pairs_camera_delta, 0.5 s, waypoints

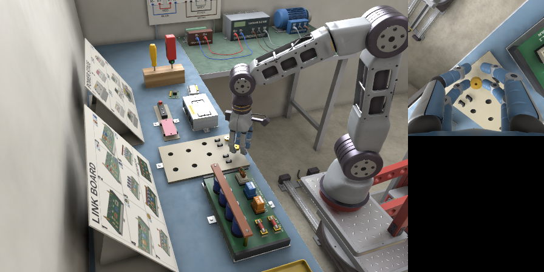R 125 37 1045, 6 80 60, -39 57 -72, 15, tips 18 -15 147, 18 16 146, -18 18 147, -18 -18 148. Base. Camera 715, 0 -79 -62

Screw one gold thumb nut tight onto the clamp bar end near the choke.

position x=-36 y=+1 z=-59 rotation rx=-0.3 ry=-36.7 rz=-27.1 thumb thumb_x=+0 thumb_y=+0 thumb_z=+0 index index_x=+0 index_y=+0 index_z=+0 middle middle_x=+0 middle_y=-7 middle_z=-2 ring ring_x=+0 ring_y=+8 ring_z=-3
